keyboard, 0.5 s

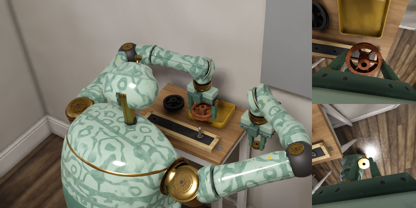R 243 1142 1086, -1 100 0, 80 0 -59, 29. L 75 1173 1308, -1 100 -1, 80 0 -61, 92. Base. Camera 1294, -6 65 76, 100 9 0

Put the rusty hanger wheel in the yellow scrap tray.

R> x10 L> d35 f20 w88 x12
